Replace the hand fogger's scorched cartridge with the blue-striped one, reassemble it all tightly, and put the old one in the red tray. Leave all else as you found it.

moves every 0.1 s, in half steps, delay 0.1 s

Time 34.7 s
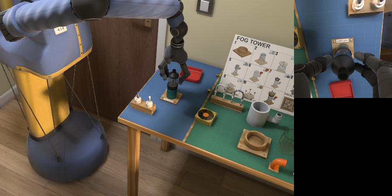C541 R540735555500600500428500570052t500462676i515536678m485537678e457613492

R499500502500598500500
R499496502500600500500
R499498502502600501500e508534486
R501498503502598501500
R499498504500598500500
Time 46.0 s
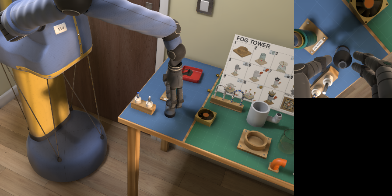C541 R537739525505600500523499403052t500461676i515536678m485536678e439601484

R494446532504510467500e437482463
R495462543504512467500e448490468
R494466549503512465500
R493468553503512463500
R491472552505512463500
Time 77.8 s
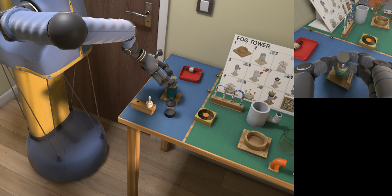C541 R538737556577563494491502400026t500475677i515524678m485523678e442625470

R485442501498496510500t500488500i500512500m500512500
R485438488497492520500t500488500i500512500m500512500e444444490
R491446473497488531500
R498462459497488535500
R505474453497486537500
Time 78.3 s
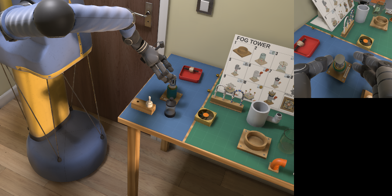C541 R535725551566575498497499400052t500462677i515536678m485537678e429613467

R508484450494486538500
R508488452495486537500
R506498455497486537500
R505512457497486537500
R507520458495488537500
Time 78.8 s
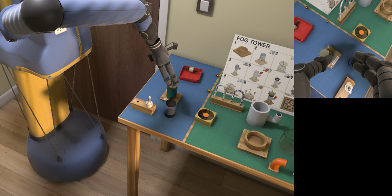C541 R536723538538593502511497401053t500461677i515537678m485537678e427610468

R507524460493488536500
R507526460493488536500e552492543
R505524463494488534500
R504518472496490526500
R503512480497492520500
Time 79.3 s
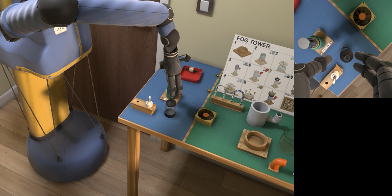C541 R536730527507600501523499403053t500461677i515537678m485537678e439609478

R502504490
R500500500
hold
hold
R499516504
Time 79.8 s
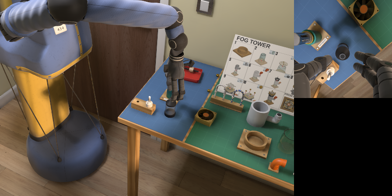C541 R537732525500600500526500403053t500461677i515537678m485537678e442609480

R499538504
R499554504
R498558506
R497558503
R497552503
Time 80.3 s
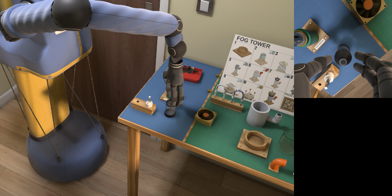C541 R536744525500600500526500403053t500461677i515537678m485537678e446617478

R499540502
R500526504
R499512502
hold
R499496502
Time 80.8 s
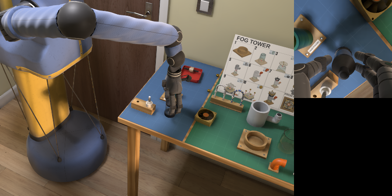C541 R536753525500600500526500403053t500461677i515537678m485537678e448621477

R499496504499500502500
hold
R501498503
Rt500505500i500496500m500496501
Ri500495500
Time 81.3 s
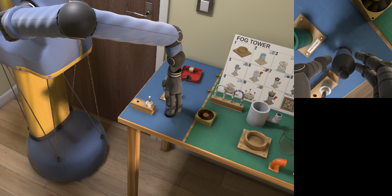C541 R536753525499600500526500403053t500461677i515537678m485537678e448621478

Rt500505500i500495500m500495500
Rt500505500i500495500m500494500
Rt500506500i500495500m500494500
Rt500501500i500495500m500495500
Rt500504499i500497499m500497499
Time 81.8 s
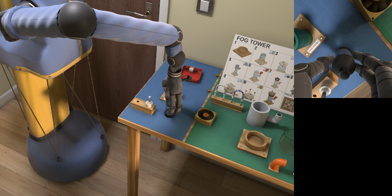C541 R536752525499600500526500403041t500467677i515531679m485531679e448621478

Rt500512496i500492497m500492497
Rt500520493i500487496m500487496
Rt500521493i500486496m500486496
R499492502i500485496m500485496
R499470502
R499444504
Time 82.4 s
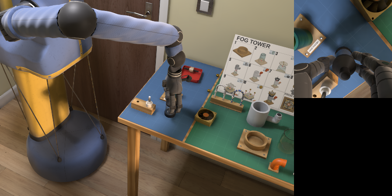C541 R536752525499600500526500403038t500470676i515530678m485530678e448620478

R500416506500498500500
R502402507500494500500e480444520
R501402513498482499500
R502414522498470499500
R503426527499466502500
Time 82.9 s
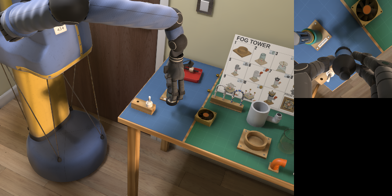C541 R536729527501600499535499406038t500470676i515530678m485530678e442605483

R503432527499464502500
R504448536500464500500
R502464546500464500500
R503484555499464502500
R506494562500464500500e519462558
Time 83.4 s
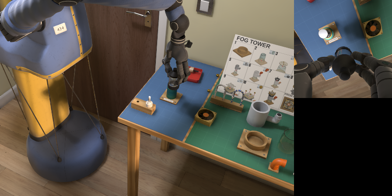C541 R538716536500600499564499423038t500470676i515530678m485530678e442596492

R508498565500464500500e508422599
R506494564500466500500e500402630
R505494562500466500500e497410638
R503496555501468498500e498428632
R503508537501476498500e502460591
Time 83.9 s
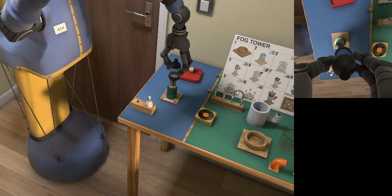C541 R540716552499600499585500448038t500470676i515530678m485530678e443574525

R500516522503488499500e509490544
R499516508503496499500
hold
hold
hold
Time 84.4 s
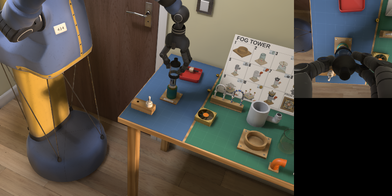C541 R540719556500600500589500455038t500470676i515530678m485530678e444572531

hold
R501498503
hold
R502498501
R501498503
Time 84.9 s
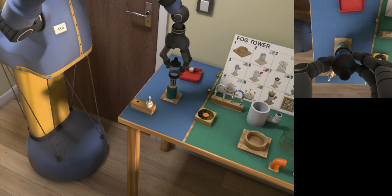C541 R540719556500600500589500455038t500470676i515530678m485530678e444572531

hold
hold
hold
R499518504500492500500e513500528
R499538504500486500500e521498553
R498548506498486499500e526502555
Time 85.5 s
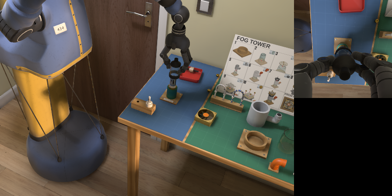C541 R540722556500600500591500458038t500470676i515530678m485530678e446571537

R496548505500488500500e527510542
R497544503e526516521
R499534502e522520500
R499524502e518518492
R497514503499502497500e512514492
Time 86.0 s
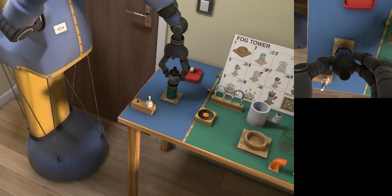C541 R540734556500600500593500464038t500470676i515530678m485530678e451574542

R499504502499516497500
R500502504500536500500e510522457
R500502504502556501500e512532434
R501502503502574501500e511544414
R500502504500590500500e515568386
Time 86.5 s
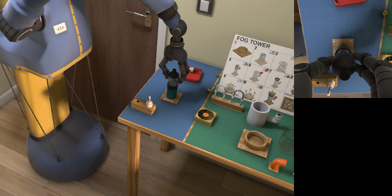C541 R540735556500600500578499437038t500469676i515530678m485530678e452579529

R501502503500602500500
R501502503502606501500
R501502503501608503500
R499502502501608503500
R499502502502606501500
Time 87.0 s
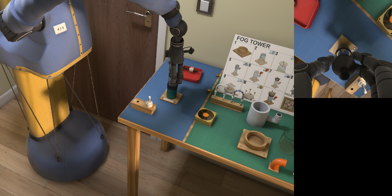C541 R540735556500600500495500400038t500469676i515530678m485530678e454592511

R497502501500604500500
R497502501500604500500
R497502501502602501500e511542466
R497502501502602501500
R497502501502602501500
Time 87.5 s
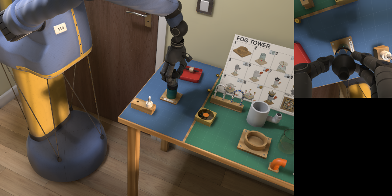C541 R540735556500600500416500446038t500469676i515529677m485529678e455602501

R497502503502602501500e509542471
R497502503502602501500
R497502503502602501500
R497502503500598500500e508538478
R496502505499592502500e507520492
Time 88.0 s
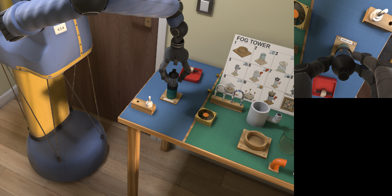C541 R540735555500600501406500535038t500469676i515529677m485529678e457611494

R496500505502588501500e505516493
R498502506502592501500
R496502505500600500500
R498500506500602500500e509538482
R498502506502602501500
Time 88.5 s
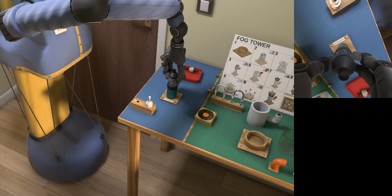C541 R540735555501600500467500594038t500469676i515529677m485529678e457617490

R498502506502602501500e508536484
R499500504502602501500
R500502504502602501500e509534488
R500500504500602500500
R500500504500600500500
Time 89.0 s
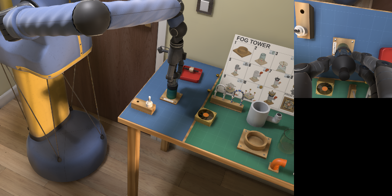C541 R540735555501600500556499583038t500469676i515529677m485529678e459625487

R500502504502598501500e508532490
R501500503502598501500
R501500503500598500500
R501500503500594500500e503510497
R501500503500588500500e496472511
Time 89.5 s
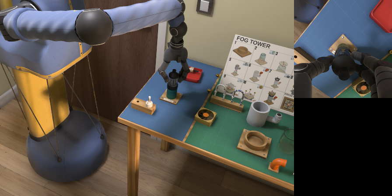C541 R540735556500600500600500508038t500469676i515529677m485529678e460630485

R501500503500578500500e496476509
R501500503501562498500
R500500500501542498500e506542483
R500500500500522500500
hold
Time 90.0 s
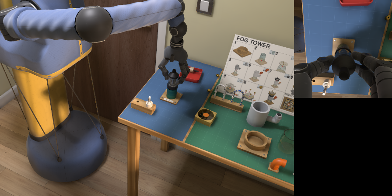C541 R540735556500600500589500454038t500469676i515529677m485529678e461631485

hold
R499498504
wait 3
R499498502t500519494i500487497
R499500502500498500500t500509498i500494499m500493499e499494502
R500500500500496500500t500499500i500500501m500500501e499488504
